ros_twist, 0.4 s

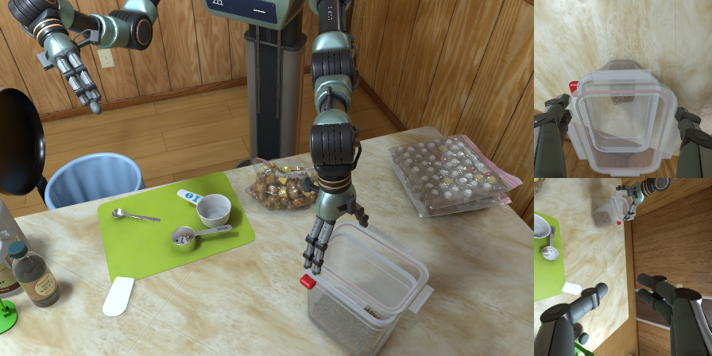R 717 -1 453, 35 77 -53, 40 39 83, 40, tips 0 -30 145, 12 28 146, -12 28 146. L 666 515 243, 7 19 -98, -94 35 0, 126, tips 0 78 143, 12 -78 145, -12 -78 145. Camera 1221 633 974, -63 -32 -71, -45 89 0

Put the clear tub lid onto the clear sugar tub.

right_twist: {linear: {x: 0.000, y: 0.000, z: 0.000}, angular: {x: 0.00, y: 0.00, z: 0.00}}
right_gripper: {position: 0.040}
right_thumb: {thumb_x: 0.000, thumb_y: 0.000, thumb_z: 0.000}
right_index: {index_x: 0.000, index_y: 0.000, index_z: 0.000}
right_middle: {middle_x: 0.000, middle_y: 0.000, middle_z: 0.000}
left_twist: {linear: {x: 0.015, y: -0.016, z: -0.014}, angular: {x: 0.00, y: 0.00, z: 0.00}}
left_gripper: {position: 0.124}
left_thumb: {thumb_x: 0.000, thumb_y: 0.000, thumb_z: 0.000}
left_index: {index_x: 0.000, index_y: 0.000, index_z: 0.000}
left_middle: {middle_x: 0.000, middle_y: 0.000, middle_z: 0.000}
